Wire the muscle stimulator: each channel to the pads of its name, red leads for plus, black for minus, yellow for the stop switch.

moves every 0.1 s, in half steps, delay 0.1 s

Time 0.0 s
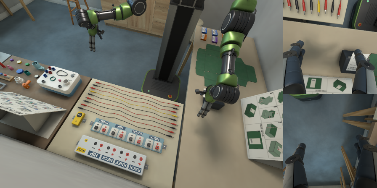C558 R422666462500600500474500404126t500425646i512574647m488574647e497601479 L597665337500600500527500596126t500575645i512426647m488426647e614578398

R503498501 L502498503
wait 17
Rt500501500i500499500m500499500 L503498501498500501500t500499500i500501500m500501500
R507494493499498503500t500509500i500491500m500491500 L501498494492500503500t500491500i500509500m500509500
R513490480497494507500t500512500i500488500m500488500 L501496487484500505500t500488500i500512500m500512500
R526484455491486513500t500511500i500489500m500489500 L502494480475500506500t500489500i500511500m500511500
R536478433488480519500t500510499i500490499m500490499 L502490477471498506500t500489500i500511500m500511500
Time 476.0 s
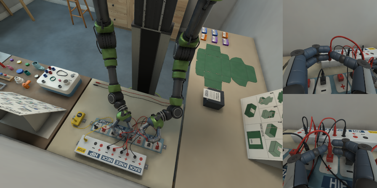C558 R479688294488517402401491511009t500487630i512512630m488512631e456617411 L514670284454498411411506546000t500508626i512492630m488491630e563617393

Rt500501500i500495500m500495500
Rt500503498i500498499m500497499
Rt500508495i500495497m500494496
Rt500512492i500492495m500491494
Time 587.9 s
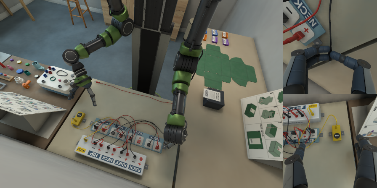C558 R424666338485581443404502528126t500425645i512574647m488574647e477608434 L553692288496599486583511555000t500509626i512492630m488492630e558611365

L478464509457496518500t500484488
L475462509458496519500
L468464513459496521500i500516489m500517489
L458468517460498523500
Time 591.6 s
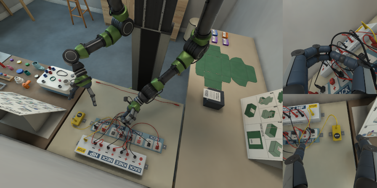C558 R424666338485581443404502528126t500425645i512574647m488574647e477608433 L483668305456495411440576525000t500509626i512492630m488492630e577611394

L453500501515494543500
L452498502515496543500
L450496503514494541500
L449494501514494541500
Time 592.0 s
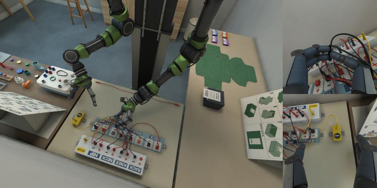C558 R424666337485581443404502528126t500425645i512574647m488574647e477608433 L477669305462494408422556528000t500509626i512491631m488492630e571612388

L450496499513492539500
L454498494513492539500
L458502486514490538500
L464506480515488535500
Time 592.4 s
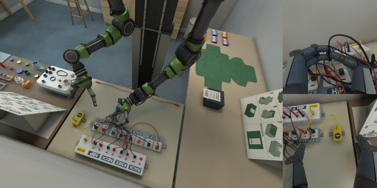C558 R425666337485581443404502528126t500425645i512574647m488574647e477608433 L472671304468494405410532528001t500507626i512488632m488491631e564613383

R495500503 L470512479514486529500
L474520481512486523500
L477522486510490512500
L481520493508494505500
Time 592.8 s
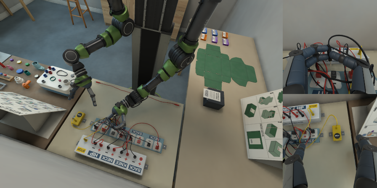C558 R424666338485581443404502528126t500425645i512574647m488574647e477608433 L470674300476498403404513524001t500507626i512487632m488491631e554613378

L486512497
hold
L489496502
hold
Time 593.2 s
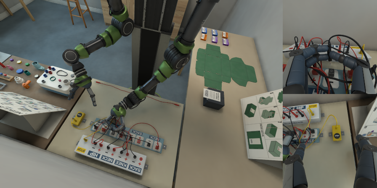C558 R424666338485581443404502528126t500425645i512574647m488574647e477608433 L468678298479502402402507521001t500507626i512488632m488491631e549612376

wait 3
R497500502
hold
hold
R498500504
hold
R498502504 L489496502
R499514503e501514502 L489508502e497514499
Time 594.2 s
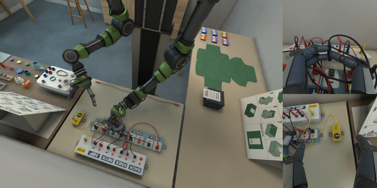C558 R424666338485581443404502528126t500425645i512574647m488574647e477608433 L469678298479502402402507521001t500507626i512488632m488491631e549612376

R499528503e501530502 L489522502e497530499
R499538503e501540502 L490532504e500542500
R498532504e502536499 L490528504e500536500
hold
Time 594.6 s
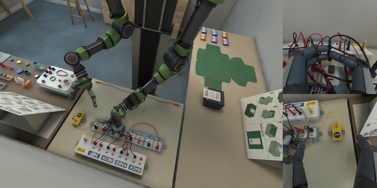C558 R424671338485581443404502528126t500425645i512574647m488574647e477612433 L468683298479502402402507521000t500507626i512489632m488491631e548616376

R498506501
hold
hold
hold
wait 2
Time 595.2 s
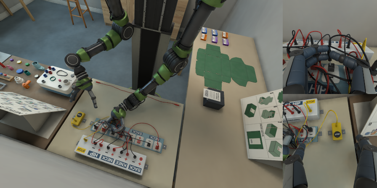C558 R424672338485581443404502528126t500425645i512574647m488574647e477615433 L468684298479502402402507521000t500507626i512489632m488491631e549618376

hold
hold
hold
hold
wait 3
